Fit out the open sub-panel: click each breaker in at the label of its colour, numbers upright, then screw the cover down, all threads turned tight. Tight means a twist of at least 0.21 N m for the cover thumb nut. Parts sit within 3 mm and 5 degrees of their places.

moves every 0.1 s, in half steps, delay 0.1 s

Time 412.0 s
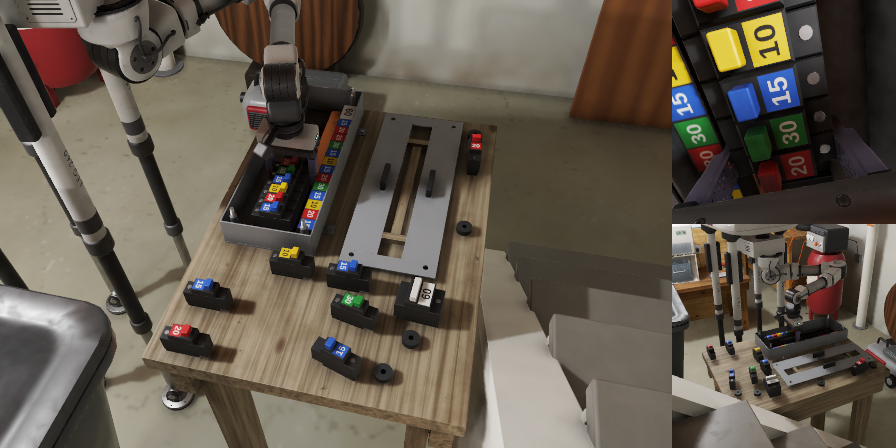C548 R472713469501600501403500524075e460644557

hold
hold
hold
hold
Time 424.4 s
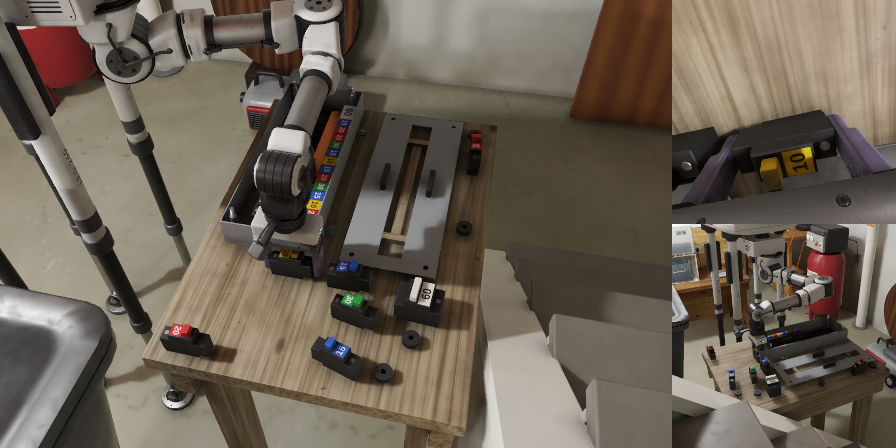C548 R474716413500600501403500525076e489646501

hold
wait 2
R500492500
R500474500
R500444500
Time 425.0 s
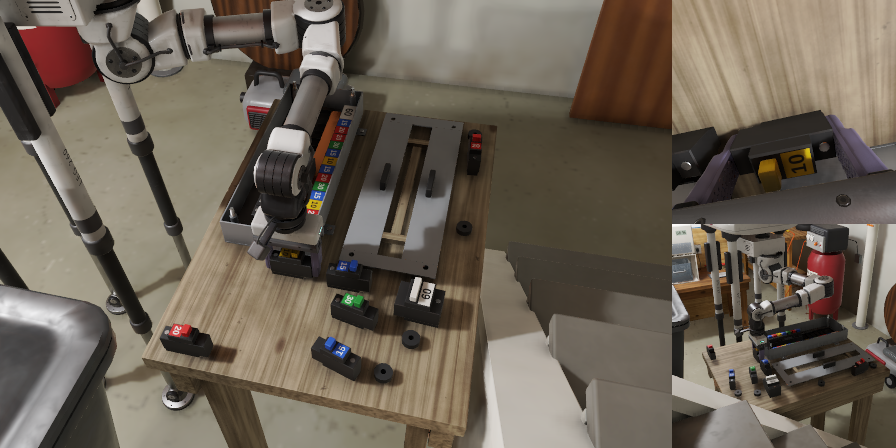C548 R475713413500600501403500524075e489644501

R500418502
R500400516
R500400534e489458539
R500434572
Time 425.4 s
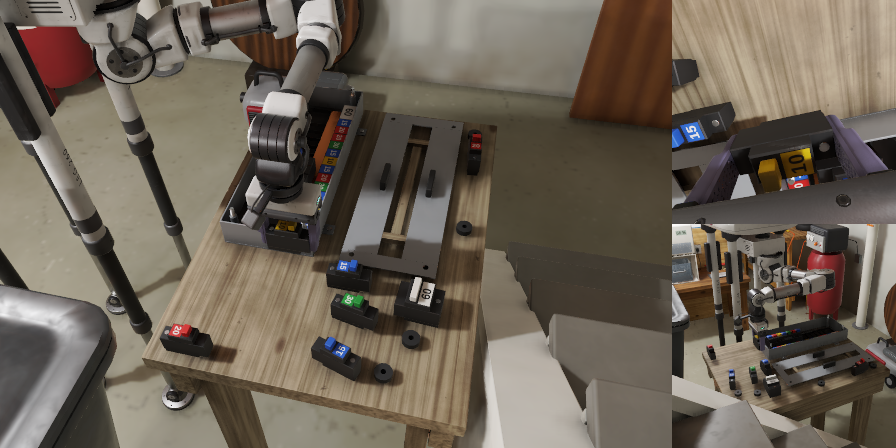C548 R475696416501600501403500525075e488637503

R500476607
R500496623
R500500625
R500500625
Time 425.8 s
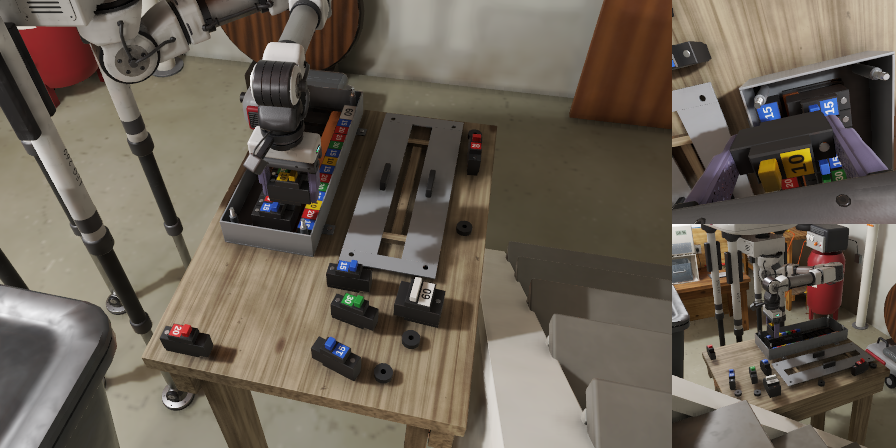C548 R475690442501600500403500525075e479634531

R502500625
R502502627e412522617
R500502623
R500502609
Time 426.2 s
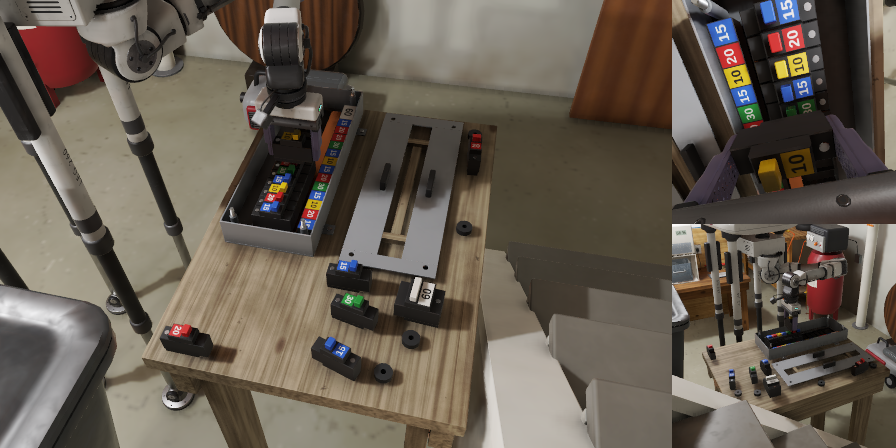C548 R475690469501600500403500524075e460638557

R500506591
R500516554
R502524520
R502518502
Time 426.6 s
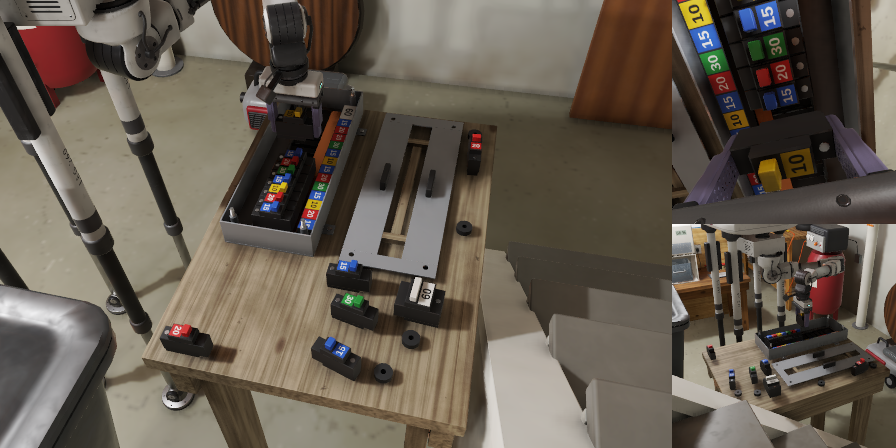C548 R475693481500600501403500525075e449641567

hold
hold
R498510502
R498526502
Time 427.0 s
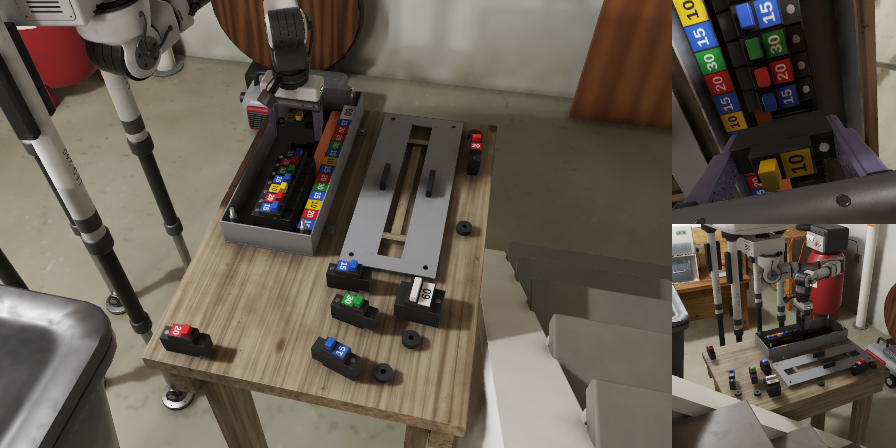C548 R475694481500600501403500524075e448642567

R500544502
R500554502
R500554500
R500546498
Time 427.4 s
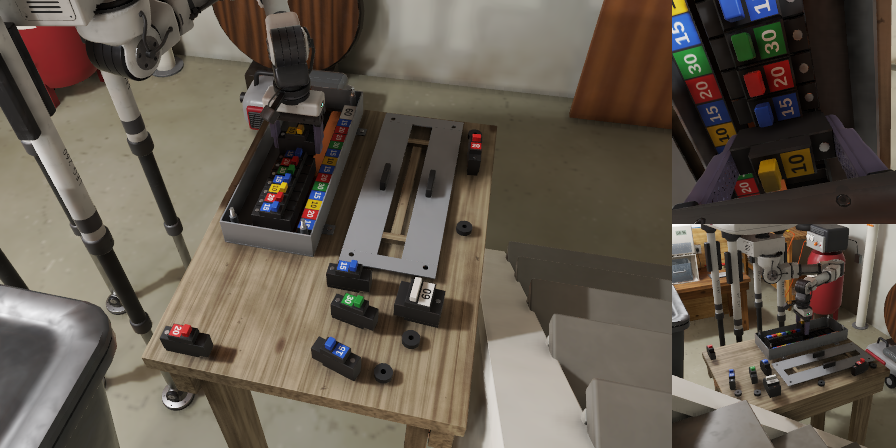C548 R475706482500600501403500524075e448648567

R500536498
R498528500
R500524500
R500522500
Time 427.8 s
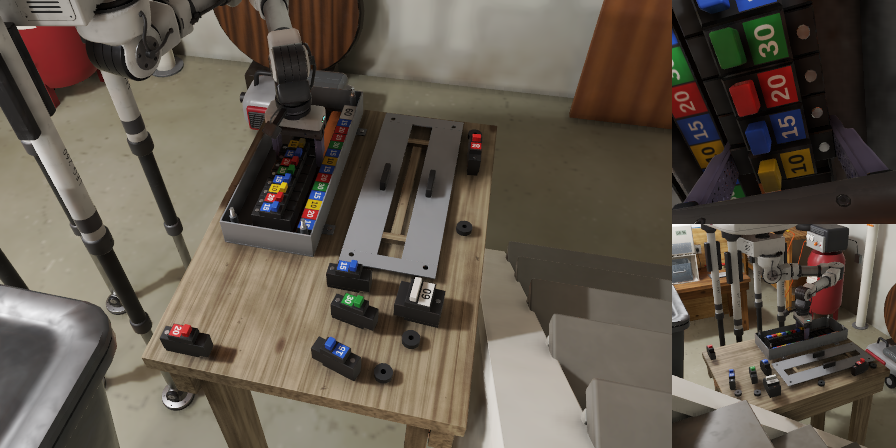C548 R475712481500600501403500524076e448650567

R500524500e500518498
R500530502
hold
hold
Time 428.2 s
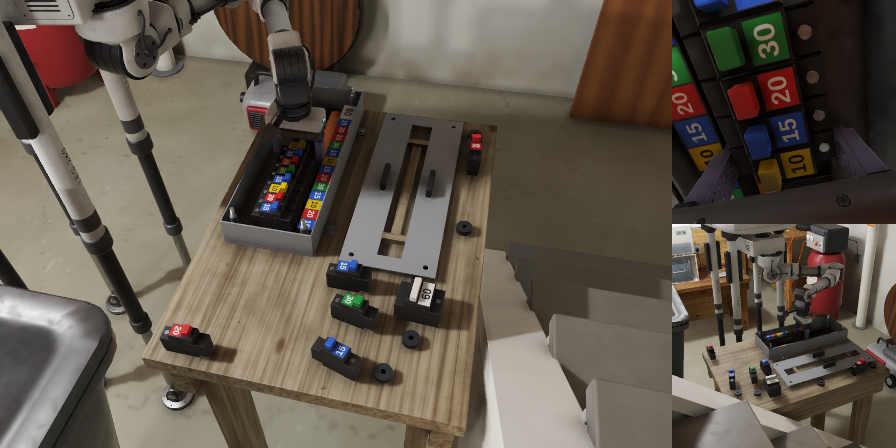C548 R475712481500600501403500524075e448652567

R498526502
R498522500
R498512500
R498504500
R498500502
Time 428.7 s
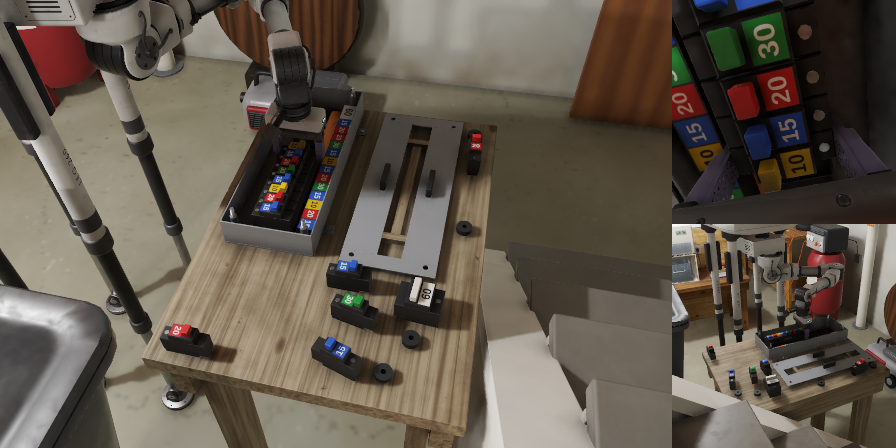C548 R475712481500600501403500524075e448652567

hold
R498498500
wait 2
R498500500500500500510
R500502502500500500504
hold
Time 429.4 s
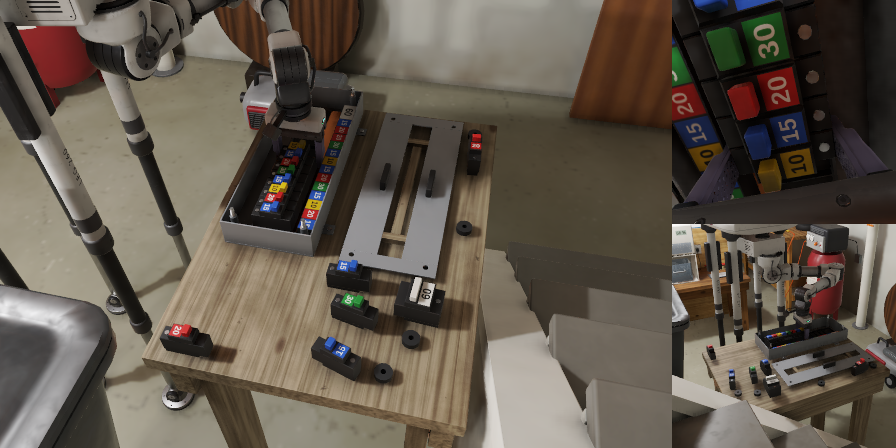C548 R475712481500600501403500524075e448651567

hold
hold
R500500498
R498498498
